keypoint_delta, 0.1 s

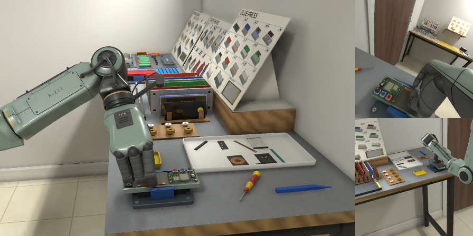R -52 382 649, 25 97 -1, 14 -5 -99, 0, tips 22 43 129, 24 70 130, 8 52 90, -13 48 80. Base. Camera 425, 0 35 94, 100 0 0

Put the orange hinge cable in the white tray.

R500501500499500499499500499t500500500i500500500m500500500r500500500 B500500500
